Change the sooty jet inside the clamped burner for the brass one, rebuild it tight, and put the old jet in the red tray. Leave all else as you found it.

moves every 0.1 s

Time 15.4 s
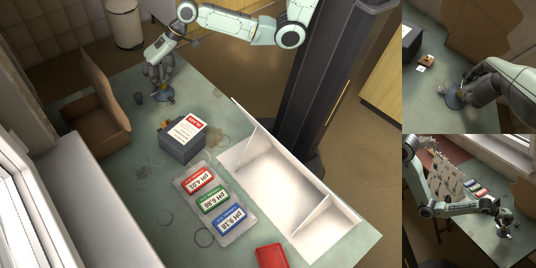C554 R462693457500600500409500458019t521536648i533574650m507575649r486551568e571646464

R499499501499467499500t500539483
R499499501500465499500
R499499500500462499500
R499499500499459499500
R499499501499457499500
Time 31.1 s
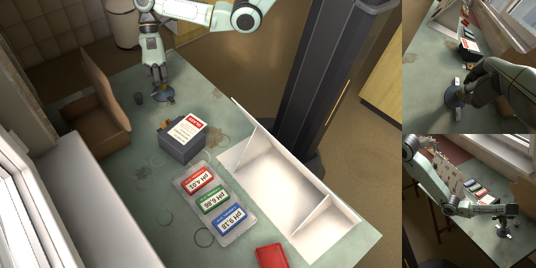C554 R462692458500600500514500401024t520534649i532577650m507577650r486551567e537636471

R501499500500520500500i500501500
R502500500500538500500t500500499m500501500
R502501500500544500500t500498500i499502500m500503500
R502501500500544500500t500494500i499506500m500507500r500499503
R501501499500542500500t500494500i499507499r500499506
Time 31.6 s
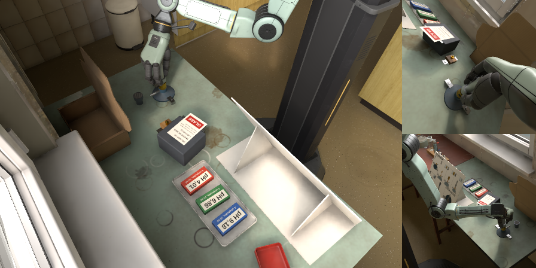C554 R462691458501600500445500416033t520530649i531582650m508583650r486551569e555643468

R501501499500538500500t500496500i499504500r500499506
R501501500500535501500t500499500i500501500r500499507
R501502500501534501500r500499506
R501502499501531500500t500501500r500499505
R501501499500528500500
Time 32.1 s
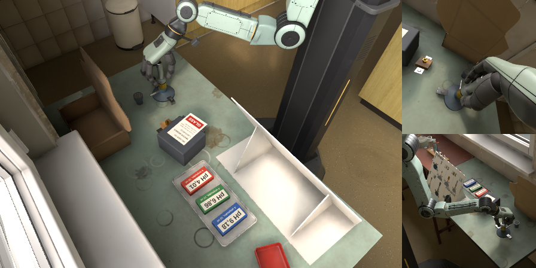C554 R462691457501600500406501466038t520528649i531584650m508585650r486549579e572646464

R501501499500527501500
R501501500501527501500
R501501500501527500500
R500501499500527500500
R500501499500528500500
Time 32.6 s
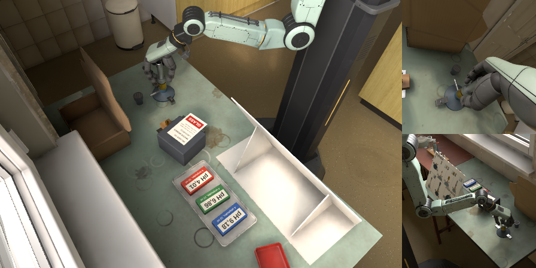C554 R462692457500600499402500519037t520528649i531584650m508585650r486549580e578646462

R500500499501528500500
R500500500500529500500
R500501500500530499500
R499500499500530499500
R499500499500533500500
